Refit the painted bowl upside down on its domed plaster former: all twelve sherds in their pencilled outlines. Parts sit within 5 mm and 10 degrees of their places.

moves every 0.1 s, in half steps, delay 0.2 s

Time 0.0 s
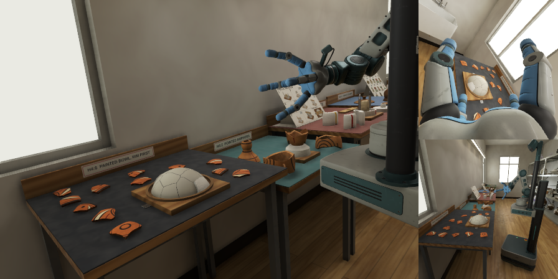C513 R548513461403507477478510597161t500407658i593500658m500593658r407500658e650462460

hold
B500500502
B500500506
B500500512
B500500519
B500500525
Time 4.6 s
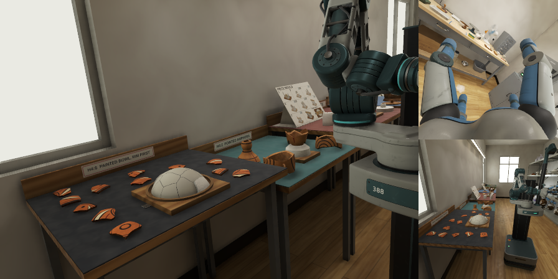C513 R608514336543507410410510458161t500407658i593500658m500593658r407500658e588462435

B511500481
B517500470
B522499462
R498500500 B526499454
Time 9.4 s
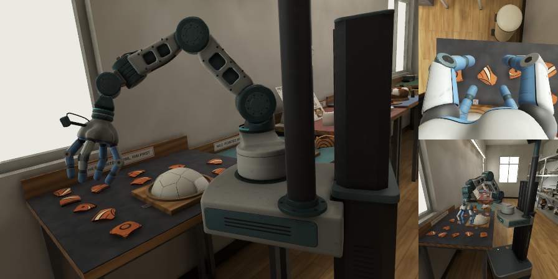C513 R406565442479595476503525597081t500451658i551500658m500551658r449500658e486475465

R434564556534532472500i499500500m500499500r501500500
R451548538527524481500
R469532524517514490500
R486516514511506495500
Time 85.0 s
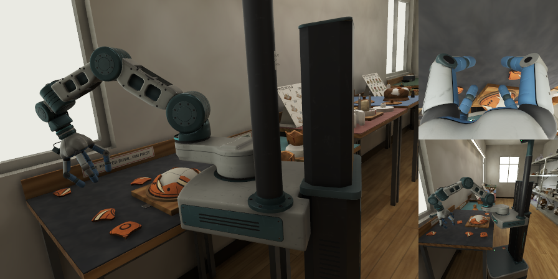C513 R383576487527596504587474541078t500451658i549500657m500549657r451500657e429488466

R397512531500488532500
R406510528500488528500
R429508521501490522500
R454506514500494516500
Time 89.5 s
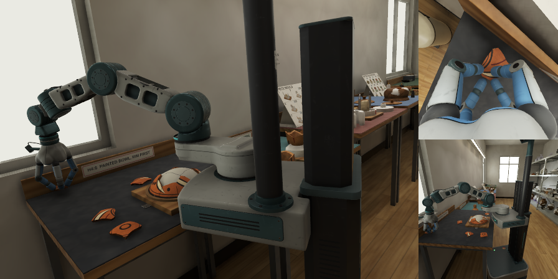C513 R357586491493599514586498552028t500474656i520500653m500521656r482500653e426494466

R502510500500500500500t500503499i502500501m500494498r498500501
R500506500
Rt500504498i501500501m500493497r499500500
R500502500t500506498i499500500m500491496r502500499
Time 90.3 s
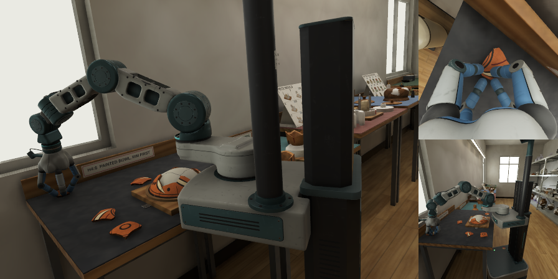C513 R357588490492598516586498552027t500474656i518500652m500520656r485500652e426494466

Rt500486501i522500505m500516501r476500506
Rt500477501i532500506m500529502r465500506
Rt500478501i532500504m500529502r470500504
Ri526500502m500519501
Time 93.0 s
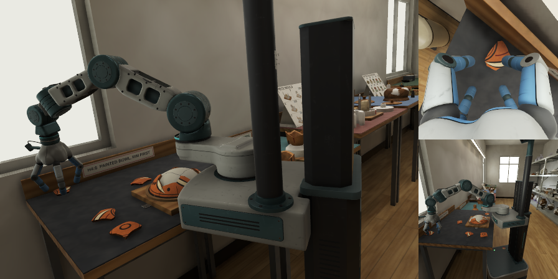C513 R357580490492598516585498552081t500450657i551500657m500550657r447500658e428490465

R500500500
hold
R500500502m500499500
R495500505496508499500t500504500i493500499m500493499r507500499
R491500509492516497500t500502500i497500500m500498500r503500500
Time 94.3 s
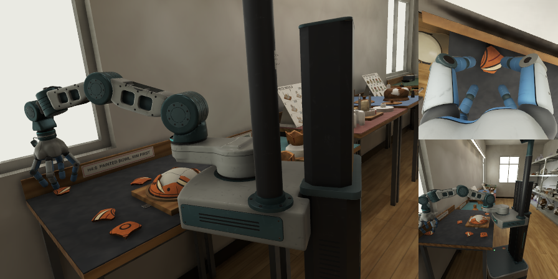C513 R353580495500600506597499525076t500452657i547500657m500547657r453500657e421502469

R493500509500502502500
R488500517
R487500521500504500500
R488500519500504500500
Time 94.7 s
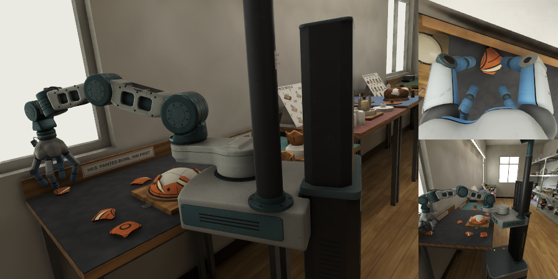C513 R352580497499600506597499524077t500452658i544500657m500547657r453500657e420505470

R490502515500502502500i506500501
Ri511500502
Ri516500503
Ri519500503
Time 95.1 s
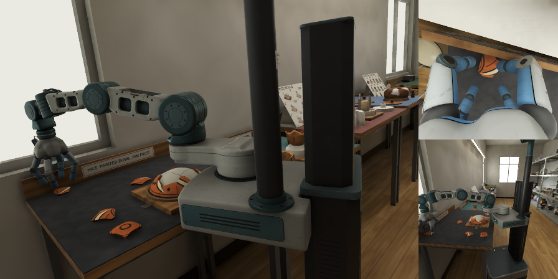C513 R351579498499600506598500521077t500452658i536500655m500547657r453500657e418509469

R495506505t500505500i504500503m500495500r505500500
R495516507498496500500i500500502
R495530509t500505500i499500502
R495546507496494498500t500505500i500500502m500495500r504500500
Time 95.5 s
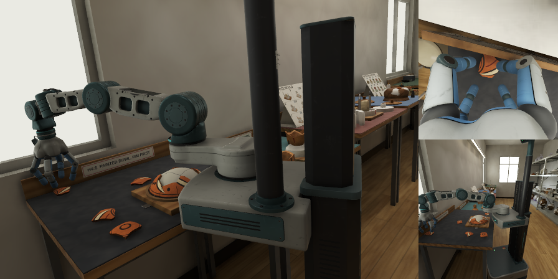C513 R351580499498600507598500521069t500456658i530500655m500544657r457500657e418509469

R497554508t500505500i502500503m500495500r504500500
R497552510t500505500i504500504m500495500r504500500
R499550510t500505500i505500505m500495500r504500500
Rt500505500i506500506m500495500r504500500
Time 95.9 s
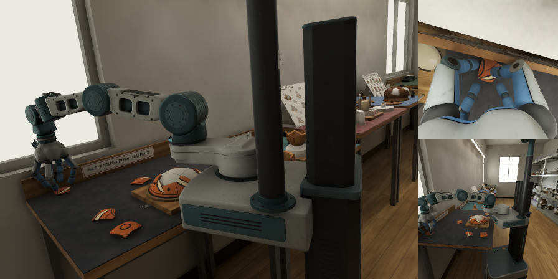C513 R350583499496599511598501520058t500462658i515500652m500538657r461500657e417511468

R501544504t500505500i507500506m500495500r504500500
Rt500505500i506500505m500495500r504500500
Rt500505500i505500505m500495500r504500500
Rt500505500i504500505m500495500r504500500
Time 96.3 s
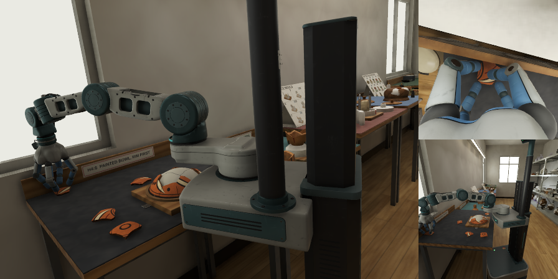C513 R349584500496599512598502520047t500467658i510500653m500534657r465500657e417510468

R504536502483494490500t500505500i504500504m500495500r504500500
Rt500505500i502500504m500495500r504500500
Rt500505500i501500503m500495500r504500500
Rt500505500i501500503m500495500r504500500
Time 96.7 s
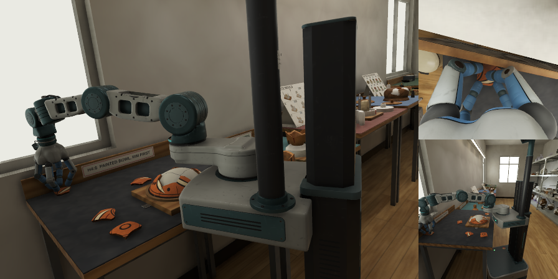C513 R349585500497599511598501520036t500473658i504500654m500528657r469500657e416514468

Rt500505500m500495500r498500500
R507536493t500505500m500495500
R507536491t500505500i504500502m500495500
R507530495489494493500t500505500m500495500
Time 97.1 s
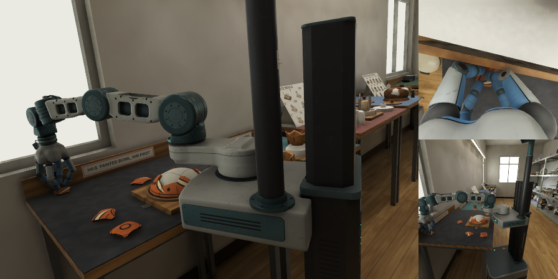C513 R349585501497599510598501521024t500479658i501500655m500522657r470500657e416515468

R508508501t500505500
R508490503t500506500m500497501
R506470503t500506499m500497500e498514500
R504458502t500507499m500495500e497516492
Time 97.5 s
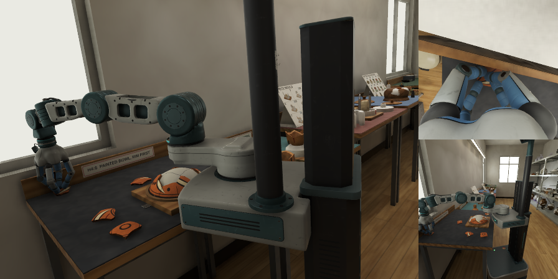C513 R350585500499600506597499523014t500485659i501500655m500518657r468500657e416516469

R506466499t500508499m500495500e501496494
R504482499m500495500e504486499
R504494499t500509498m500494499e504492499
Rm500492499e502498498
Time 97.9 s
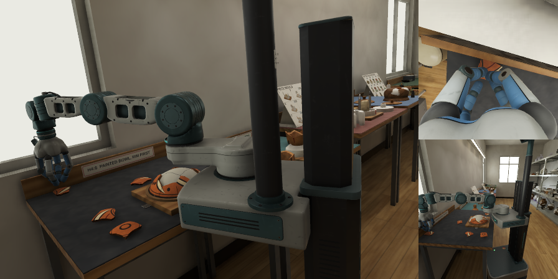C513 R350579500499600505597500523010t500486660i503500656m500516659r468500657e416516468

Rt500508497
Rm500491498
Rt500509496i499500500m500492496r503500500
Rt500510495i498500499m500491495r505500499
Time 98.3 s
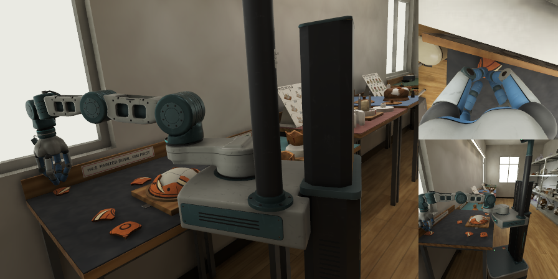C513 R350579500500600505597499523008t500487661i503500656m500514660r469500657e416516468

R498500498498494500500t500487498i520500501m500509497r509500500
R498500498498484500500t500477498i533500502m500521498r495500501
R500502500500466498500t500466499i538500501m500530498r481500500e501502494
R500500500500446498500t500476499i533500500m500529500r477500501e499500494
R496500501502430498500t500484499i528500501r483500500
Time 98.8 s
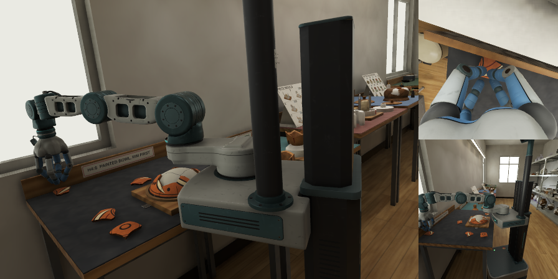C513 R351579499500600504593499536045t500466659i524500657m500530658r468500658e416516468

R497506508502424496500i530500502r492500500e506486503
R499508506501426496500t500497499i533500503m500504499e503488506
R499514504499434494500i536500503e502518502
R499514504499440496500i538500504e492540503
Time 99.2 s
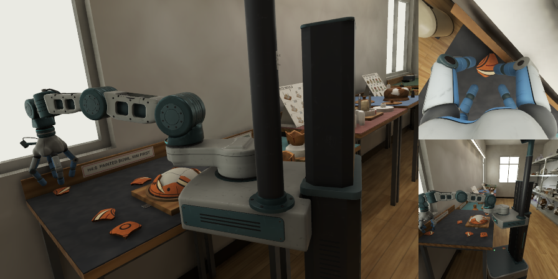C513 R350578499499600506568496573078t500451658i530500653m500548658r452500658e416512467

R498514504499438496500i540500504e494534501
R501516504499430494500i543500503e498508504
R501516504499424492500i544500503e504492502
R501514504501422492500i543500501e505482505
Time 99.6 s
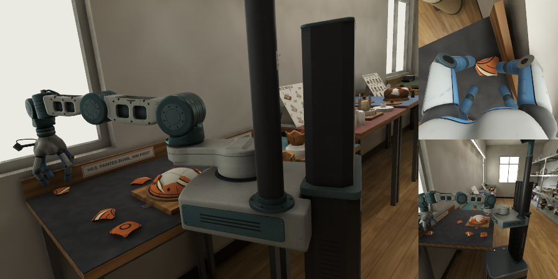C513 R350578499498600506520495598080t500451657i539500654m500549657r451500658e415517467

R501514504501420492500i538500500m500501501e508482503
R501514506499420494500i524500498m500509502e501486504
R500512502499418494500i497500501m500517504e501496508
R500514502499416494500i475500502m500524505
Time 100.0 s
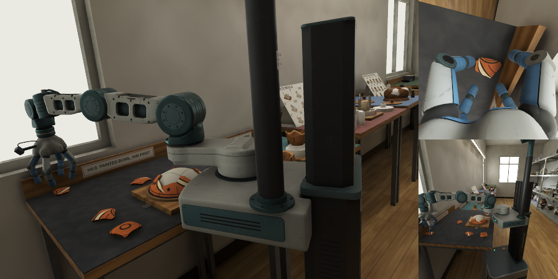C513 R350578499498600506470493595063t500451657i577500656m500533654r451500658e416512467

R499514504497418494500i471500502m500529506
R499514504497418494500i477500500m500534506
R498516502499418492500m500538506
R500516502499418492500m500541505
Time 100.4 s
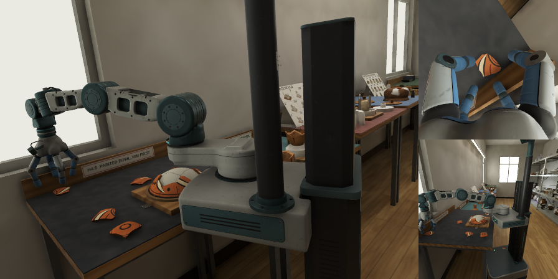C513 R350578499498600507422494563060t500451657i557500658m500530653r451500658e418509468

R498518502497418492500m500543503
R502518502497420492500m500543502
R504518502499424492500i499500500m500540500
R501516504501426492500m500532498
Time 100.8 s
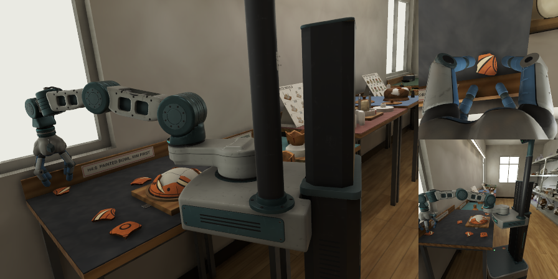C513 R350578499497600506400497507074t500451657i550500657m500544657r452500657e418509469

R498516502499438494500m500515498r490500502
R496516499497454496500m500484501r482500504
R498516502497472496500m500473501r478500504
R496516501497486496500m500473501r474500505
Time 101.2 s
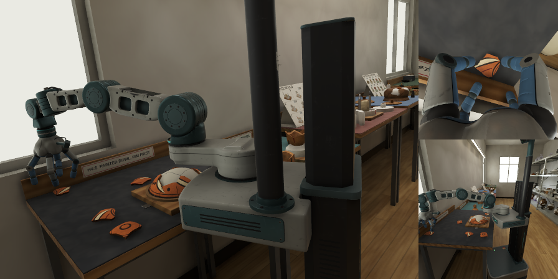C513 R351578499497600507409500459107t500451657i549500657m500577657r467500654e419508469

Rm500483499r470500505
Rr467500505
Rt500501500i499500500m500499499r471500505
R495526505494494497500t500505500i495500500m500495500r493500505
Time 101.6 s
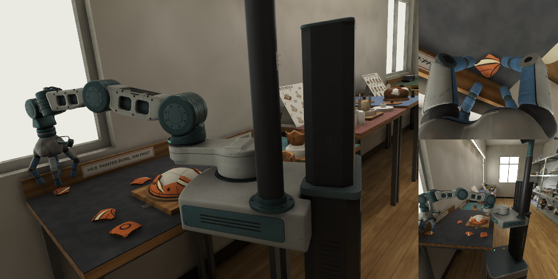C513 R351578499498600507411501455081t500451657i549500657m500550657r466500654e418508469

R495542505493494495500r497500503
R496560503t500505500i495500500r498500503
R501580496489492491500t500505500i495500500m500495500r495500504
R505588491t500505500i495500500m500495500r491500507
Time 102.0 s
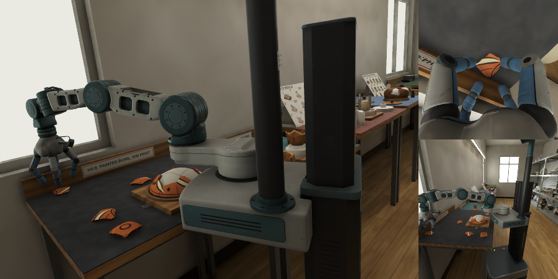C513 R350578500496600508411500455073t500455658i546500657m500547657r475500652e418511469

R506592485t500505500i495500500m500495500
R490512503498500498500t500499500i501500500m500499500r471500513 B500500500
Ri502500500r464500514
Ri502500500r457500513
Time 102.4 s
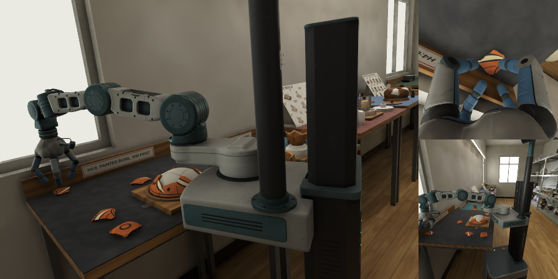C513 R349579503493599512411499454062t500461657i540500657m500541657r484500646e418509468

Rr451500512
R502522512r450500510
R504522515r446500508
R504520515r442500507
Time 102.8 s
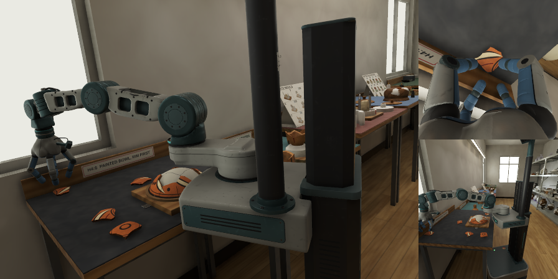C513 R347578500493599511411499454066t500458658i542500657m500542657r479500651e417509467

R504520517r441500505
R504520519r440500503
R504518519r439500502
R503518521t500499500i501500500m500501500r437500500
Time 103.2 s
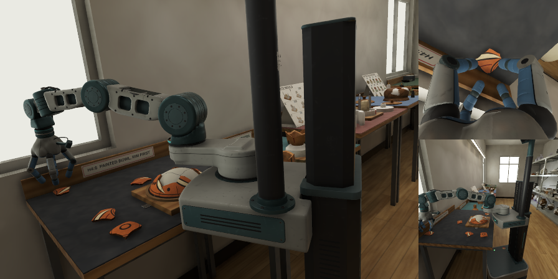C513 R348577499494599511412500453066t500458658i542500657m500542657r473500653e418507467

R503516521t500489500i511500500m500511500r430500495
R506516519r432500495
R512516516
R519514510494504497500
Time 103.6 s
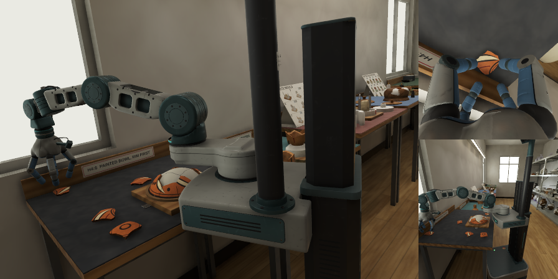C513 R349578497494599511412500453080t500450658i549500657m500549657r462500655e420503467

R526516503491504495500
R528518500487506494500
R527520495483506492500r459500492
R525518491483504492500r469500493
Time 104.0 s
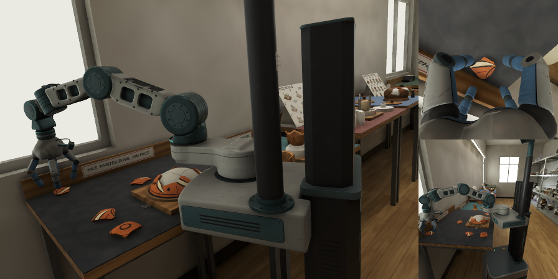C513 R353579494495599509412500452087t500447658i553500657m500553657r438500657e423496468

R521518493485504492500r480500495
R513514496487502494500r492500498
R507506495r502500501
R502502496496500498500r511500503
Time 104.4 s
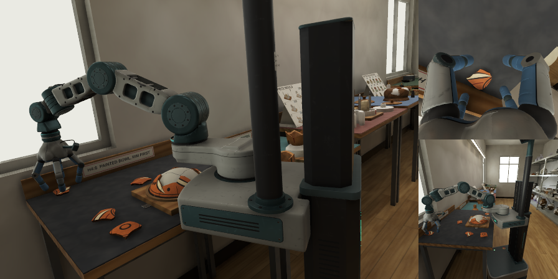C513 R358582491500600501411500454087t500447658i553500657m500553657r414500654e425496471

R501500496r524500504
Rr528500503
Rr524500502
R500502502r501500501
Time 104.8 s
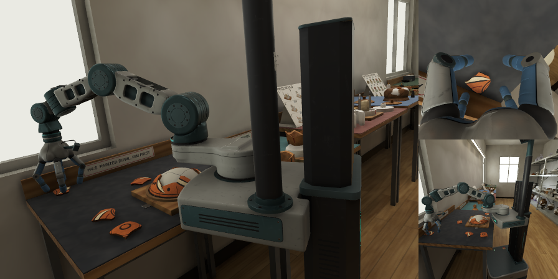C513 R359582490501600498411500454087t500447658i553500657m500553657r427500657e424496471

R500502502r492500500
R502500502r490500500
R501500504r492500499
R502500502r494500500
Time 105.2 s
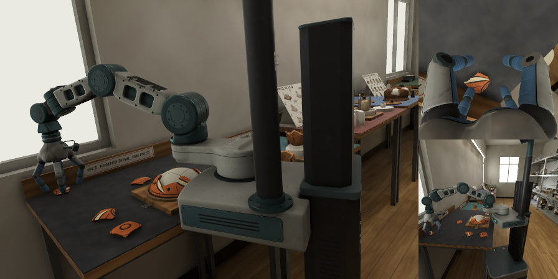C513 R359582490501600498411500454087t500447658i553500657m500553657r435500658e424497471

Rr495500500
Rr496500500
Rr496500500
hold
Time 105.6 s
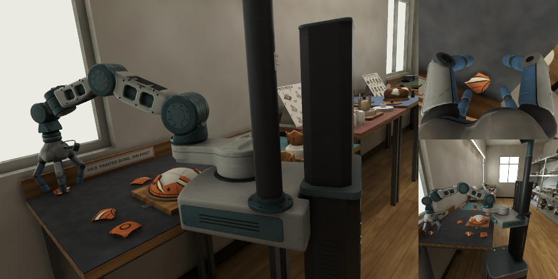C513 R359582490501600498411500454087t500447658i553500657m500553657r426500658e424496471

Rr497500500
Rr497500500
Rr497500500
Rr497500500
Rr497500500
R498502500r497500500
R498506500r497500500
R498510498502500502500r497500500
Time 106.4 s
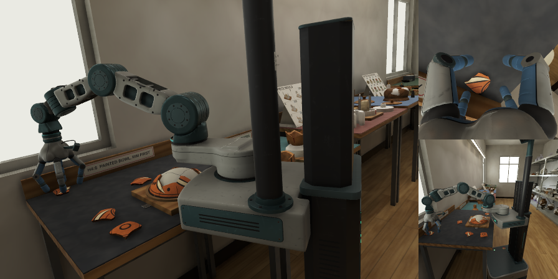C513 R359583490501600498411500454087t500447658i553500657m500553657r421500658e424497471

R499514496504500502500r497500500
R499514496r497500500
R496512498r497500500
Rr497500500
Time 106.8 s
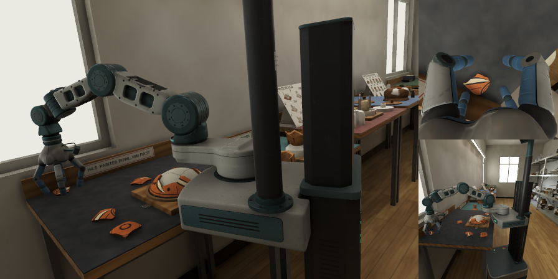C513 R358585490500600500411500454087t500447658i553500657m500553657r418500658e424497470

R500500500r497500500
Rr497500500
hold
hold
R500502500
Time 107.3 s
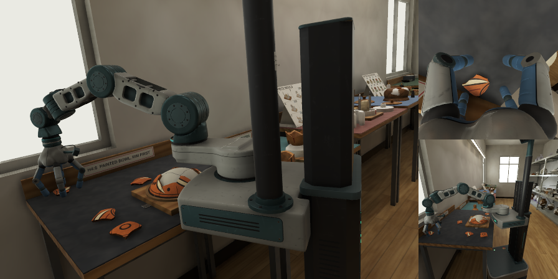C513 R358586489500600500411500454087t500447658i553500657m500553657r413500658e424497470

R498506500
R496510499
R496510498
R501508494
R503506490
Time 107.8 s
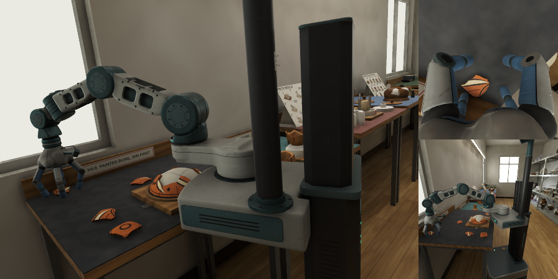C513 R358588489500600500411500454087t500447658i553500657m500553657r413500658e423499470

R504504484
R507502477
R509500473r501500500
R510500471
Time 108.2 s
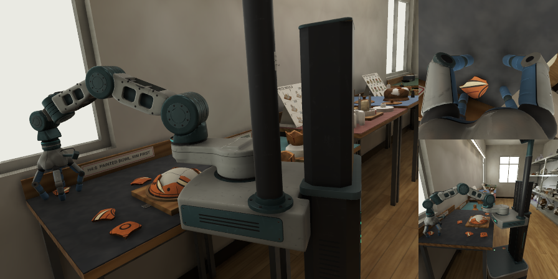C513 R358589487500600500411500454087t500447658i553500657m500553657r412500658e423497468

R510500469500500500500
R508500469
R508500469
R508500469
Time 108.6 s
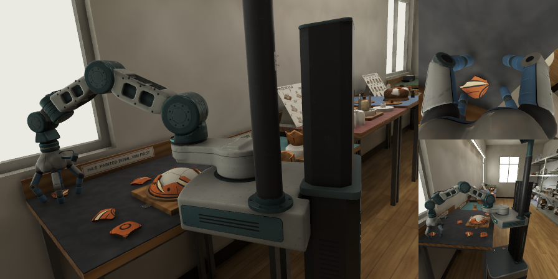C513 R361589479500600500411500454087t500447658i553500657m500553657r413500658e425493465

R509500473
R507498477
R504488486
R501472496
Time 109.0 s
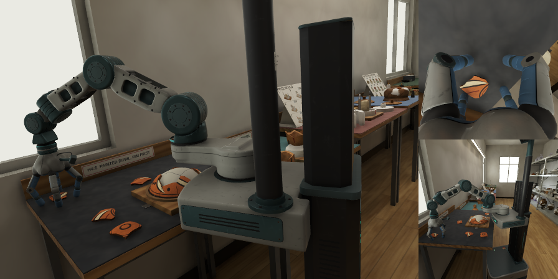C513 R362589474500600500411500454087t500447658i553500657m500553657r413500658e426490462

R499464504
R499466506
R499478504
hold
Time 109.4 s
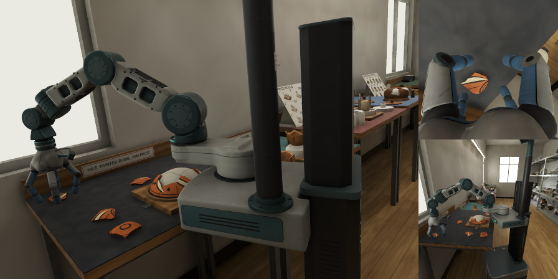C513 R362582473500600500411500454087t500447658i553500657m500553657r413500658e427487462

hold
R500500502t500497500i503500500m500503500r502500500
R498500504502500500500r512500500
R495500507
